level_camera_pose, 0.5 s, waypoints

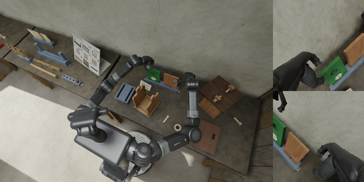R 244 1015 578, -3 99 13, 22 -12 97, 42, tips 15 18 125, 24 75 126, 6 76 125, -10 40 66, -21 39 60. L -21 1001 732, 10 99 3, -63 9 -77, 42, tips 15 -19 124, 24 -75 125, 6 -75 125, -10 -40 66, -21 -39 59. Base. Camera 1251, -12 89 45, 99 13 0
R561754395497599513522488597042t500500500i500500500m500500500r500500500l500500500 L495750433510599503437509423042t500500500i500500500m500500500r500500500l500500500 B500500500

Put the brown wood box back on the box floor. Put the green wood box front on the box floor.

R535754414483598509545500589042m500499500r500500501l501500500 L507754429516598491455499411041
